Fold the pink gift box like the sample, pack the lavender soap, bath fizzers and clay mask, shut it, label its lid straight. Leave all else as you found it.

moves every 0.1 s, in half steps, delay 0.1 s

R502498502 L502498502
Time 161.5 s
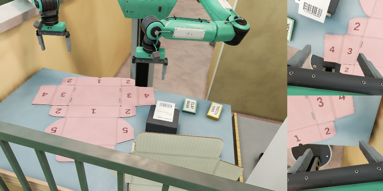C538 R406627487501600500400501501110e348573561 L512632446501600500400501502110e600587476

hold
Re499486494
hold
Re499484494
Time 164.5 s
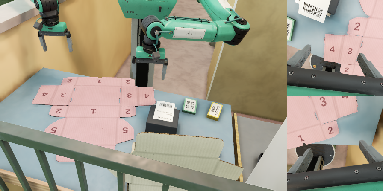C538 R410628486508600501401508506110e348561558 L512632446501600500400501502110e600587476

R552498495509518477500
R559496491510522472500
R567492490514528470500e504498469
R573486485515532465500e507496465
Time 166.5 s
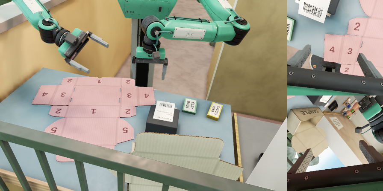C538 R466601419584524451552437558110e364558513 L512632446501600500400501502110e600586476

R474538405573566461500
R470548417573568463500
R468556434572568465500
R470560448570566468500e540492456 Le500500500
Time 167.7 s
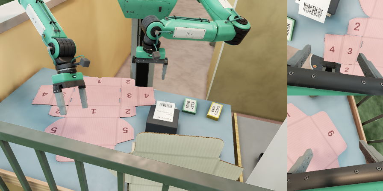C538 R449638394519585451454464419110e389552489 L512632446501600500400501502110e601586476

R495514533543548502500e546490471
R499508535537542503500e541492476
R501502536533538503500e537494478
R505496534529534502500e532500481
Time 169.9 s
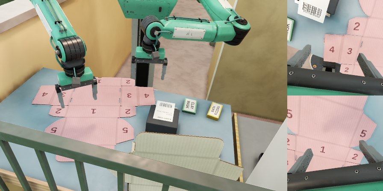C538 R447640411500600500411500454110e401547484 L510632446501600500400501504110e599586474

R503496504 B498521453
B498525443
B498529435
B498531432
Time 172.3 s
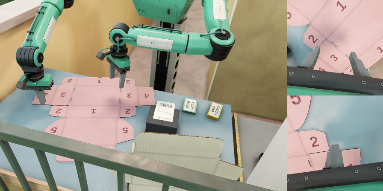C538 R405665429501600501400501495000e417574515 L478643448491600498448498585070e577589445

R506512501 L500524484495536507500
L500526484495538507500
L499528482497538505500
L497534480497536505500e502504502
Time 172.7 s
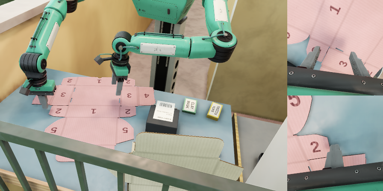C538 R406667429501600500400501495000e418575515 L478649444486599498475498597070e579591445

L495542479497534507500
L489562477497526505500
L485578478498516502500
L488554488498508502500
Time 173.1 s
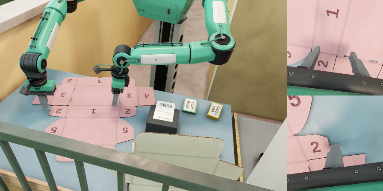C538 R406667429501600500400501495000e418575515 L475663438483599500494499600070e577596447

hold
L500498502
hold
hold
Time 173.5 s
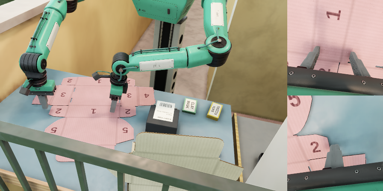C538 R406667429501600500400501495000e418575515 L475665438482598500495500600070e577597447

hold
L500496502
R501496504 L501494504
hold
L500498502
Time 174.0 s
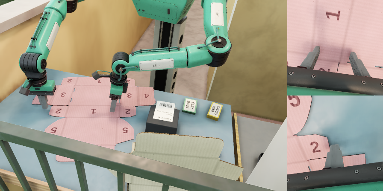C538 R405666429501600500400501495000e418575515 L474665438482598499495500600070e577597447

R501498504
hold
R503506504 L500506502
R505520503500500502500 L500522502
R507526505 L500530502500500498500
R505520505 L500528502
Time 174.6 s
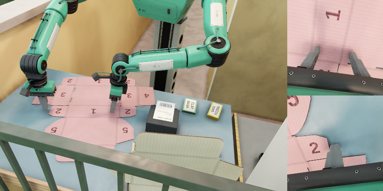C538 R406670429500600500400500495000e419578514 L474668438482598500495500600070e576599448

R507510505 L500518502500500500500
R512504502 L501518504
R512496502
R510488503
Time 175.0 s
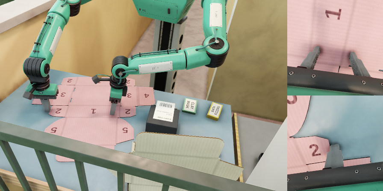C538 R407672430500600500400500495000e420579514 L474669438483598499495500600070e575599448

R512472502
R519456503
R529450502e490462499
R537452503e493460497
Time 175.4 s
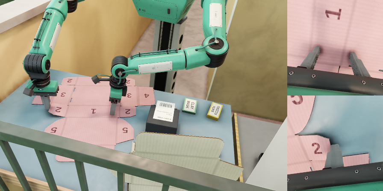C538 R409665430499600500400499495000e416571516 L474669438483599499495500600070e575599448

R545458504
R551466505
R555478504
R557488504
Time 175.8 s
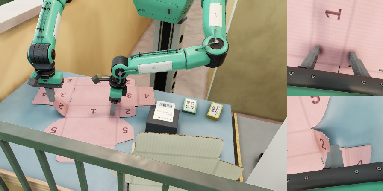C538 R417655430499600500400499495000e414563516 L474669438483599499495500600070e575599448

R559496504
R557498504
R553506504e516500488
R551514505e520504485
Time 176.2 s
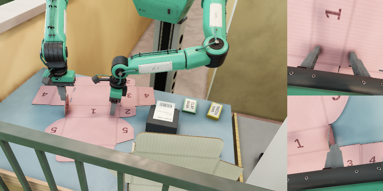C538 R430655431499600500400500494000e416562515 L474669438483599499495500600070e575599448

R549522503e522508487
R545528504
R539540504
R535556505
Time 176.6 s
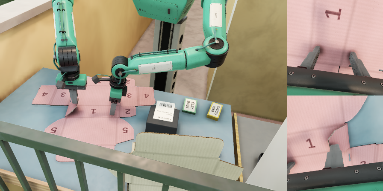C538 R440661431500600501400500495000e420564512 L474669438483599499495500600070e575599448

R519530503
R492472499
R465434499e481460509
R447430500
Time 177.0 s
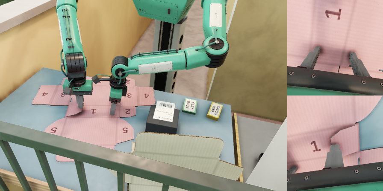C538 R442661431500600500400500494000e419563512 L474669438483599499495500600070e575599448

R456442502500492498530 L501506504
R480458513497482496500 L501486504e499488496
R499472522495474497500 L491464522500500500460
R506484527493468497500 L477448552500500500460
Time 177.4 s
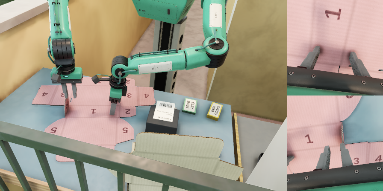C538 R434651433501600499401501485030e412556518 L474668438483599500495500600070e575597447

R504494530492466497500 L465456576500500498460
R504500528493466497500 L458476585501500494460
R504500526493466497500e479500519 L456492587501500492476
R504500528493466497500e479498519 L456496587501500492500
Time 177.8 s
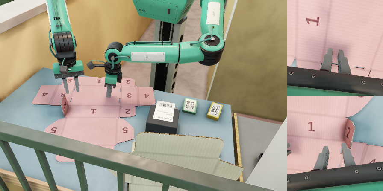C538 R435649438505600494408502460030e406555523 L466660455486599500495500600000e565597449

R504500528493466497500 L458496589501500492500
R506498525493466495500 L459496591501500492500e429502524
R505502523493466495500 L458496589501500492500e427500527
R503506522495466497500 L456496587501500492500
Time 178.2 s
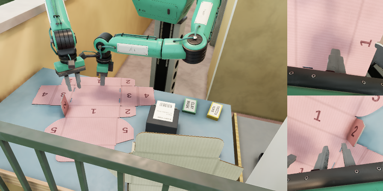C538 R436649444510599490422502438030e400555529 L457660474493600500495500600000e550597454

R505510520495466495530 L456498587501500492500
R504512516495466495500 L460500589501500492500
R504516514497466494500 L466514586501500494500
R504518512497466492500e495528507 L476536582
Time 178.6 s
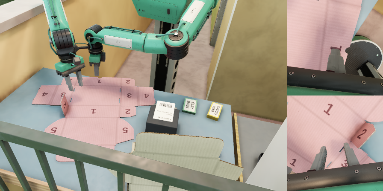C538 R436652447516598490441501419060e397560533 L448660494499600500495500600000e535600464

R505522507497466492500e500532500 L487536561
R505522505497466494500e502534500 L494516529500500500500
R503524506499466494500e504534499 L501502504
R503522506499466492500e506534497
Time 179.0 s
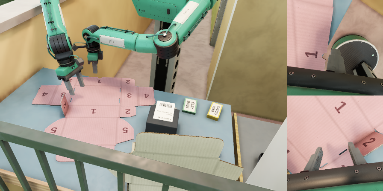C538 R437657449524597493464502407060e396566534 L445666504500600500495500600000e531602468

R503524506497466492500e507536495
R503522506497466492500 L502498502
R503522508497466494500
R505524505497466494500
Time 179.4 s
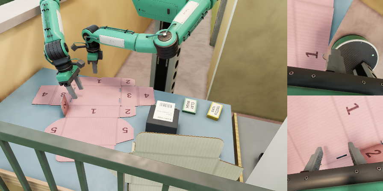C538 R437663450531595498490502400060e397573533 L445666504500600500495500600000e531603468

R503518504499474494500
R502506502499488496500
R503500504
hold
